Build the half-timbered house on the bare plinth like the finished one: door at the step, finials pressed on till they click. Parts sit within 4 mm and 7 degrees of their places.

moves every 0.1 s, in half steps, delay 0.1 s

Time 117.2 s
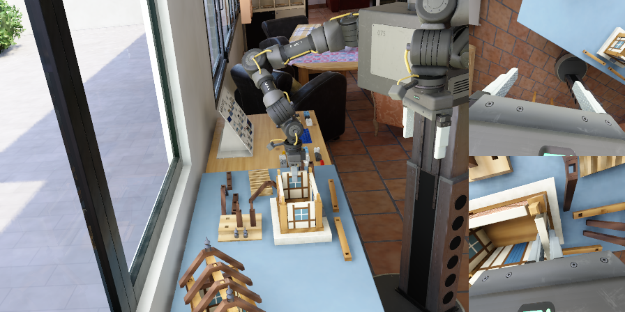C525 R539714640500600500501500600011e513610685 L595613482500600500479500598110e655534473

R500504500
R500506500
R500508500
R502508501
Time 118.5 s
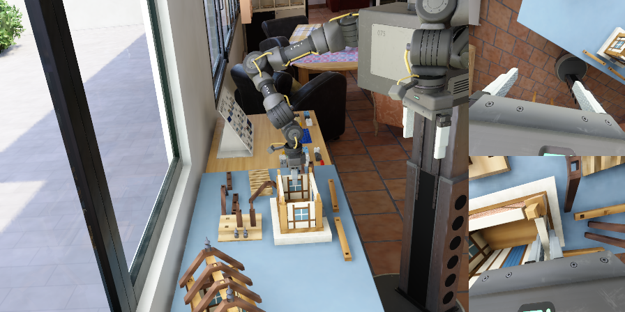C525 R539718640500600500501500600011e514612685 L595613482500600500479500598110e655534473

R500504500
hold
hold
hold
R500504500501500498523
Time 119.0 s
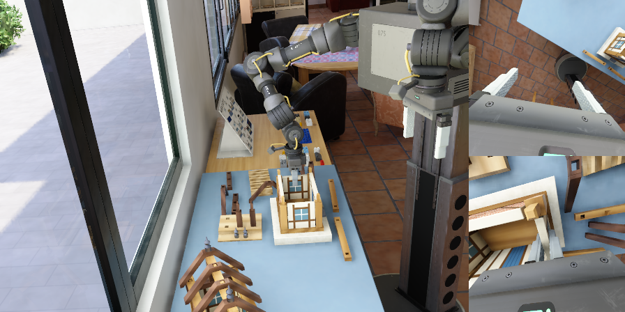C525 R539718640500600500502500600011e514613684 L595613482500600500479500598110e655534473

hold
hold
hold
hold
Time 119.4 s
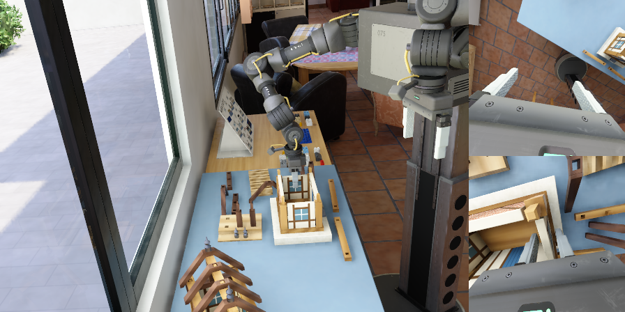C525 R539719640500600500502499600034e514613684 L595613482500600500479500598110e655534473

hold
R500486500
R500466500
R499442502500502500500
R498422506500504500500
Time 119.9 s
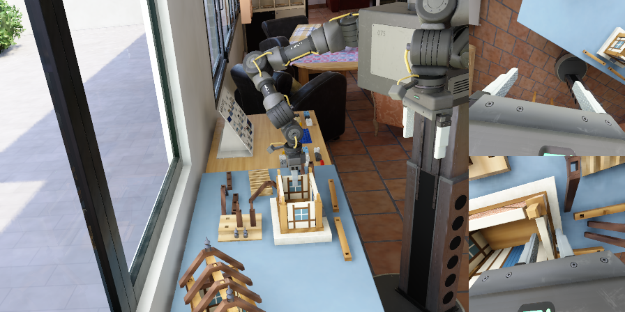C525 R539716640500600500502500600034e514611685 L595613482500600500479500598110e655534473

R491422516500508500500e489440521
R483440530500516500500
R476468546500526500500
R467494560500532500500
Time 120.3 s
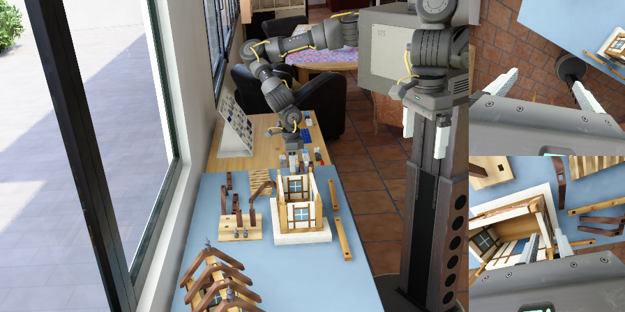C525 R538702643500600500508500600034e512600689 L595613482500600500479500598110e655534473

R463520567500536500500
R461540568500538500500
R465554563500536500500
R467560558500532500500
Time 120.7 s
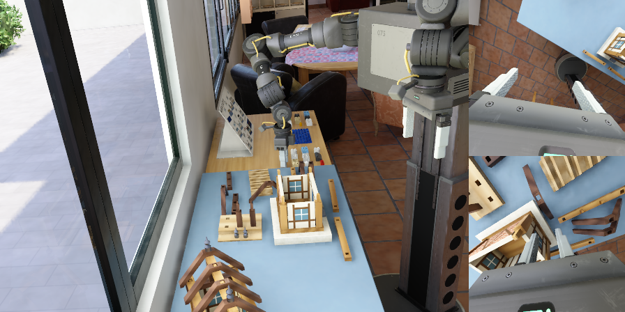C525 R530704656500600500532500595034e516600705 L595613482500600500479500598110e655534473

R475552546500526500500e518518529
R479540535499520502500e512512518
R487524521499512502500
R495512511
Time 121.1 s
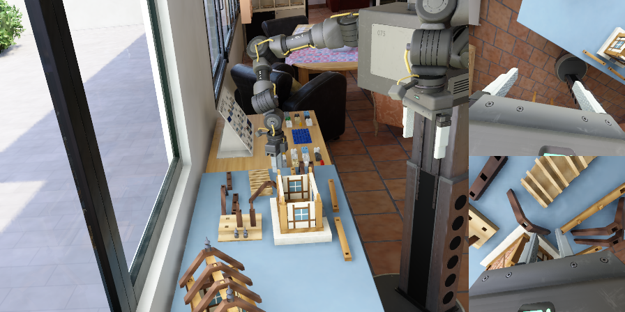C525 R524715665500600500550500587034e520604712 L595613482500600500479500598110e655534473

R498504504500502500500
R500500500
hold
hold
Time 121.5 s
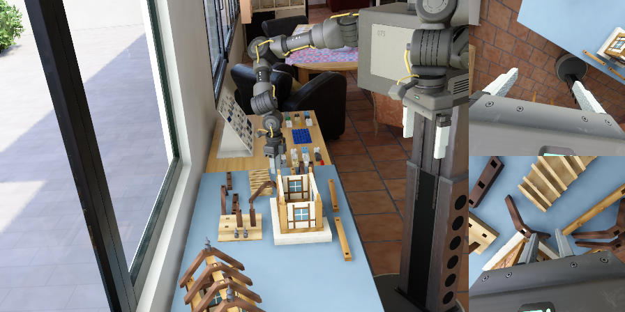C525 R524716667500600500552500585034e521604713 L595613482500600500479500598110e655534473

hold
B501500500
B510500500
B525500500
B541500501
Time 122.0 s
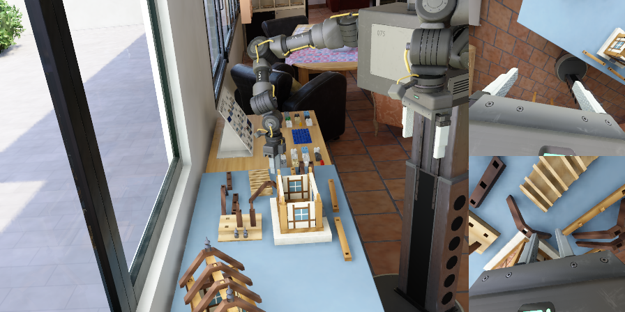C525 R522716666500600499552501585034e520604712 L594612481500600500479500598110e654534473

B549500501
B550500501
B542500500
B527500500
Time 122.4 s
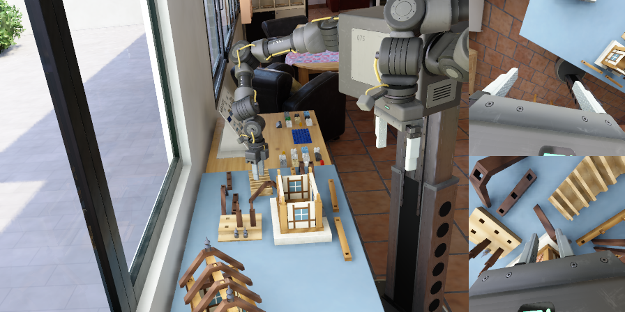C525 R503717656501600500552500586034e503604704 L574614471501600501479499598110e638534464

hold
hold
hold
hold
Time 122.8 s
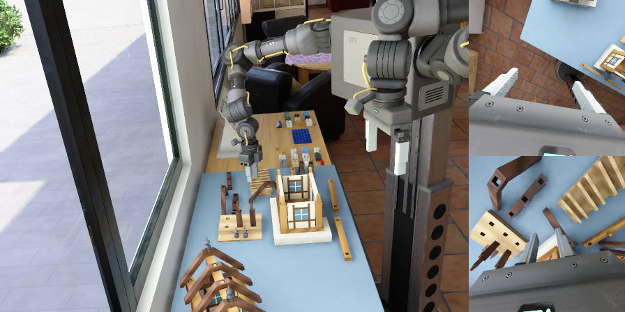C525 R500716655500600500552500586034e497604701 L572613470500600500479500598110e632534461

hold
hold
hold
hold
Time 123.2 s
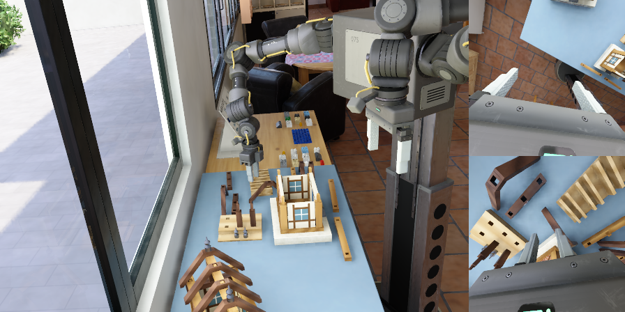C525 R500717654500600500552500585034e497604701 L571613469500600501479500598110e632534461

hold
hold
R493506512500506500500
R481514525500514500500
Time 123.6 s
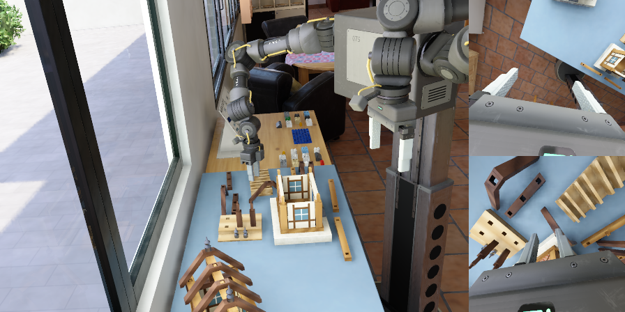C525 R501716655500600499552501585034e497604701 L573613470500600500479500598110e632534461

R473520543500524500500
R470522557500532500500
R469524565500536500500
R466524566500538500500
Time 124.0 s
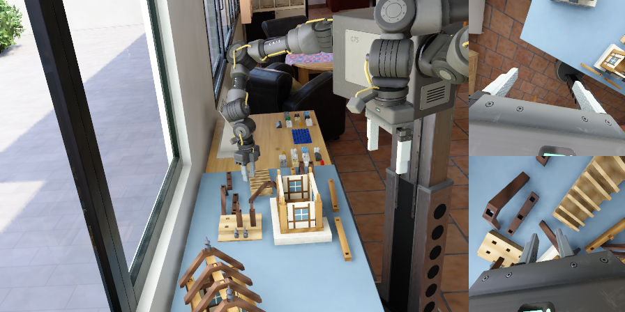C525 R495720664500600500567500575034e500605706 L572613470500600500479500598110e632534461

R464526565500538500500
R462528564500536500500
R464528565500536500500
R464526565500536500500e511508511
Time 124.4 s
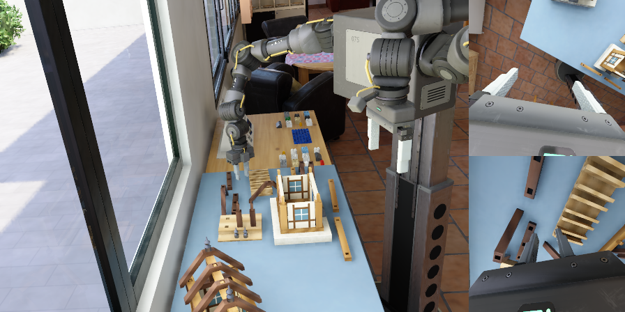C525 R487726677500600500584500555034e504606711 L572613470500600500479500598110e632534461

R466526566500538500500e507508505
R466526566502538501500
R464526565502536501500
R463526563499536502500
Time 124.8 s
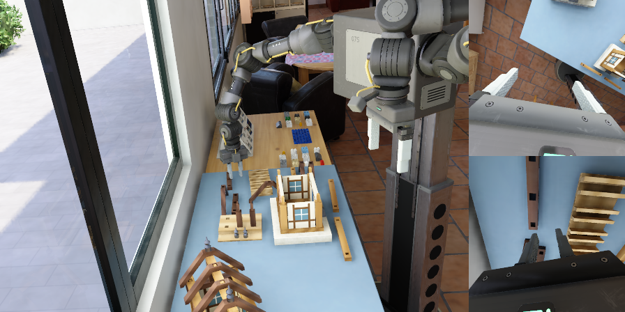C525 R480731691500600500595500530034e506609712 L572613470500600500479500598110e632534461

R469524559500532500500
R474520552500528500500
R479514539502522501500
R486510529502516501500
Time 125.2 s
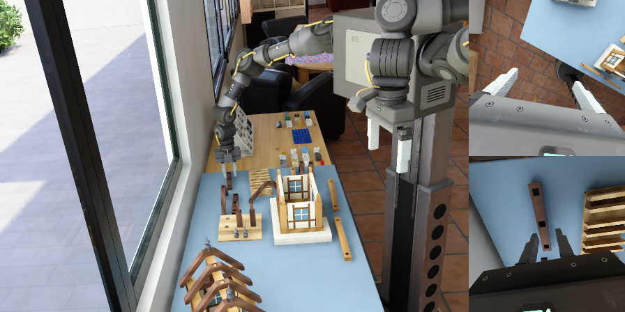C525 R474736702500600500600500509034e507613711 L572613470500600500479500598110e632534461

R493506512
R496502505
hold
R500500500500502500500
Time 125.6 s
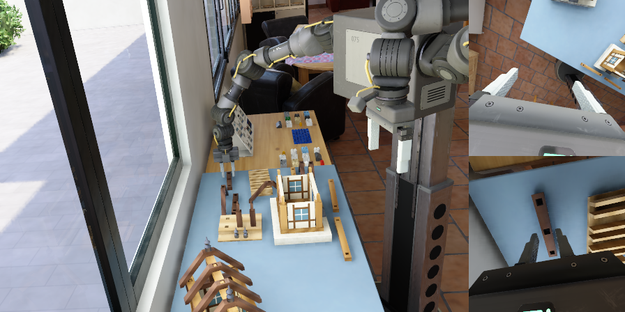C525 R472737705500600500600500504034e507615711 L572613470500600500479500598110e632534461

hold
hold
R500508500
R502516501
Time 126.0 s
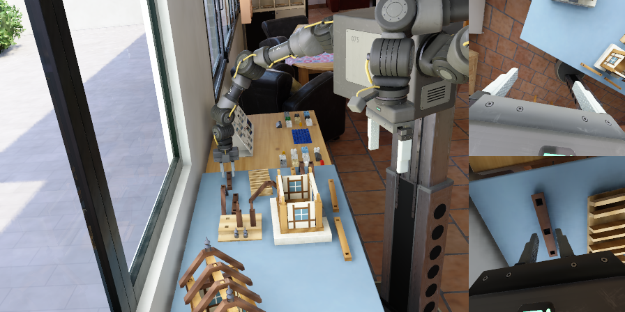C525 R472737705500600500600500503034e507615710 L572613470500600500479500598110e632534461

R502526501
R500530500
R501528498
R500518500
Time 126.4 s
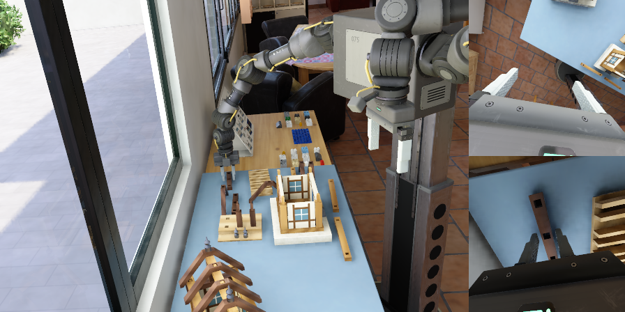C525 R472743705500600500600500503034e507620708 L572613470500600500479500598110e632534461

R500508500
hold
hold
hold
R500500500500500500466
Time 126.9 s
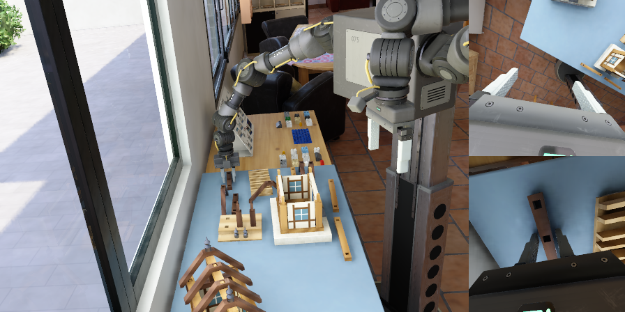C525 R472744705500600500600500503034e507622706 L572613470500600500479500598110e632534461

hold
hold
hold
hold
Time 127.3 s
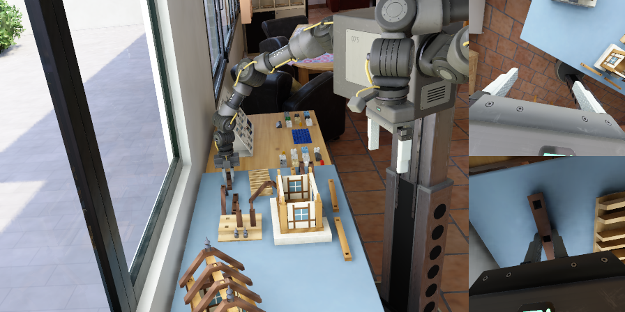C525 R472744705500600500600500503021e507622706 L572613470500600500479500598110e632534461

hold
R500492500
R500478500
R502460494499498502500
R508444486499494502500e495442533
R519434469500488500500e498436536
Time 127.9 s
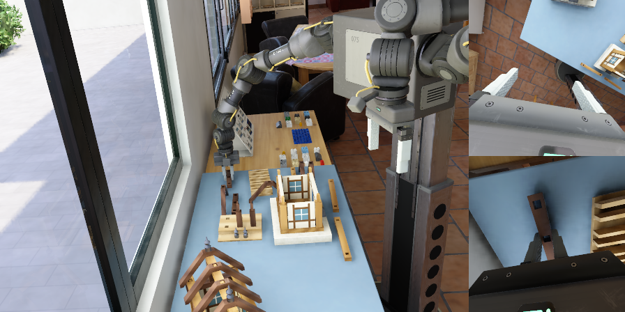C525 R472740705500600500600500504021e507618709 L572613470500600500479500598110e632534461

R532430444501478498500
R542430424501472498500
R548434416500468500500
R550438412500468500500
